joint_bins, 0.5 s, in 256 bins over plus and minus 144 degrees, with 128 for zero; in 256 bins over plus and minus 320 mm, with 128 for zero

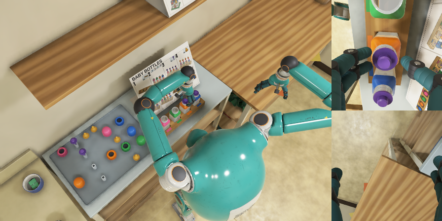R joints 85 146 -58 135 128 -96 -26, 151 -429 281, 0 0 -100, 75 66 0, 126, tips 0 -75 146, 12 74 147, -12 74 147. L joints 109 21 -84 80 -73 82 91, 410 -91 134, -5 0 -100, 98 20 -5, 41, tips 0 29 146, 12 -29 147, -12 -29 146. Torso joints 485. Base. Camera -221 445 1453, 41 -27 -87, -52 -85 2

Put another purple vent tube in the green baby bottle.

128 128 128 128 128 128 128 255 128 128 128 128 128 128 128 128 128 130 135 130 133 130 131 129 88 128 128 128 128 127 128 128 128 128 128 128 128 128
